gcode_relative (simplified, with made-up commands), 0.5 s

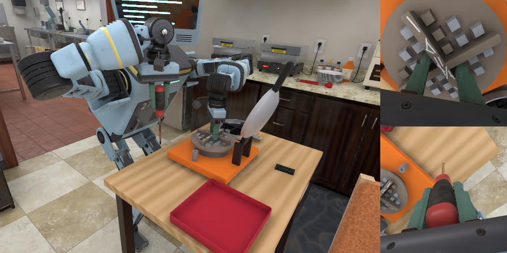R 391 -265 275, 1 1 -100, -53 -85 -1, 29. L 462 -33 102, 0 -1 -100, -70 71 0, 37. Base. Camera 877 -756 520, -54 73 -42, 79 61 5

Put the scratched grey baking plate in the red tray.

T1 G91 G1 X0.0 Y0.0 Z0.0 A0.0 B0.0 C0.0 S0.2
T2 G91 G1 X-0.6 Y0.1 Z36.0 A0.0 B0.0 C0.0 S26.8
